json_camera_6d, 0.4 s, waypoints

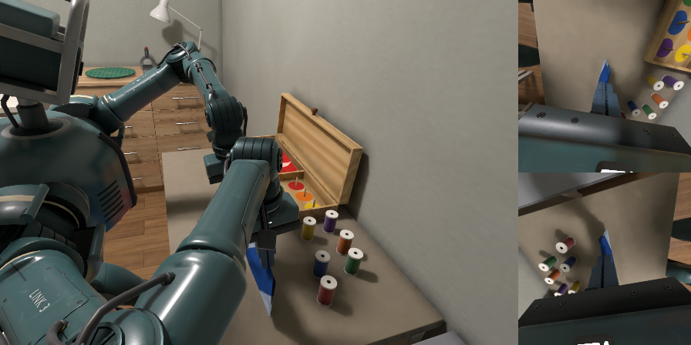R 13 155 537, 8 84 54, -95 24 -22, 2. L -49 63 689, 8 84 54, 95 -23 21, 2. Base. Camera 1354, 5 -86 -51
{"right": {"position": [0.013, 0.155, 0.537], "rotation": [0.314, 0.495, -0.810, -0.946, 0.236, -0.223], "gripper": 0.002}, "left": {"position": [-0.049, 0.063, 0.689], "rotation": [-0.303, -0.498, 0.812, 0.949, -0.231, 0.212], "gripper": 0.002}, "base": [0.000, 0.000, 0.000]}

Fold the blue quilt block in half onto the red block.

{"right": {"position": [0.014, 0.156, 0.537], "rotation": [0.315, 0.494, -0.811, -0.946, 0.236, -0.223], "gripper": 0.000}, "left": {"position": [-0.049, 0.063, 0.689], "rotation": [-0.303, -0.498, 0.812, 0.949, -0.231, 0.213], "gripper": 0.000}, "base": [0.000, 0.000, 0.000]}
